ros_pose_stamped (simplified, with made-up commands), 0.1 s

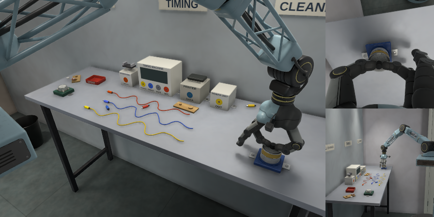R 735 -468 59, 1 -2 -100, 1 100 -2, 11, tips 0 -20 154, 30 95 177, 0 14 156, -30 95 176. Camera 83 -614 578, 62 59 -52, 67 -74 -5
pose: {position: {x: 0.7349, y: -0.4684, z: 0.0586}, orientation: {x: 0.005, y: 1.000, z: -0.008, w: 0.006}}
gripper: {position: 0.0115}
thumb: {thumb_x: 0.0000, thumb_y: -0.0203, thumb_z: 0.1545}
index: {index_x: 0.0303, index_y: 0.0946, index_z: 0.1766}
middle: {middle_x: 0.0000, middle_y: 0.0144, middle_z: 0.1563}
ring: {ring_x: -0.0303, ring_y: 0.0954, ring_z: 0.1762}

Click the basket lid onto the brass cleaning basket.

pose: {position: {x: 0.7340, y: -0.4666, z: 0.0399}, orientation: {x: 0.005, y: 1.000, z: 0.000, w: 0.003}}
gripper: {position: 0.0000}
thumb: {thumb_x: 0.0000, thumb_y: -0.0167, thumb_z: 0.1556}
index: {index_x: 0.0303, index_y: 0.0945, index_z: 0.1767}
middle: {middle_x: 0.0000, middle_y: 0.0075, middle_z: 0.1564}
ring: {ring_x: -0.0303, ring_y: 0.0962, ring_z: 0.1755}
